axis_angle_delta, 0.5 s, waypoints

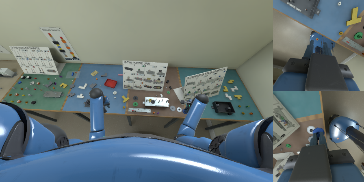R 393 -413 905, 0 1 -100, -100 1 0, 11. L 375 265 960, 0 0 -100, 30 -95 0, 33. Base. Camera 96 2 1726, 50 2 -87, 5 -100 0

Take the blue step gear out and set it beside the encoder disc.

right position: -0.4 -1.0 -7.2; rotation: -0.86 -0.50 -0.02 0.7; gripper: 2.4
left position: 0.0 0.0 0.0
base: -0.1 0.0 0.0
